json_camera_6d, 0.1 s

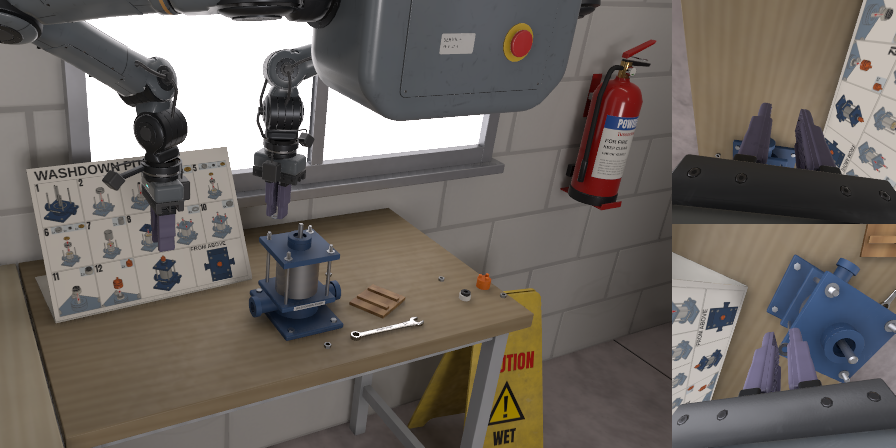R -120 -28 1419, -9 90 42, 92 24 -31, 14. L -311 28 1252, -9 90 43, -48 -41 78, 28. Base. Camera 1570, 9 -90 -42
{"right": {"position": [-0.120, -0.028, 1.419], "rotation": [0.382, -0.362, 0.850, 0.920, 0.238, -0.312], "gripper": 0.014}, "left": {"position": [-0.311, 0.028, 1.252], "rotation": [-0.874, 0.137, -0.466, -0.478, -0.412, 0.776], "gripper": 0.028}, "base": [0.000, 0.000, 0.000]}

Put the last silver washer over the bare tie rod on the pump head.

{"right": {"position": [-0.122, -0.026, 1.405], "rotation": [0.657, -0.266, 0.705, 0.749, 0.339, -0.569], "gripper": 0.011}, "left": {"position": [-0.311, 0.028, 1.252], "rotation": [-0.875, 0.136, -0.464, -0.476, -0.413, 0.776], "gripper": 0.028}, "base": [0.000, 0.000, 0.000]}
